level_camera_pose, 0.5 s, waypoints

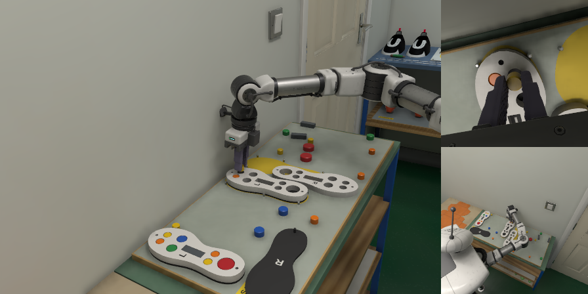R 28 558 1021, -8 99 6, 55 0 83, 18. Base. Camera 623, -2 44 90, 100 5 0
R507639505492599506555500583018 B500500500

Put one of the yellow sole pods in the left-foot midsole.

R507642505492599506555500583010
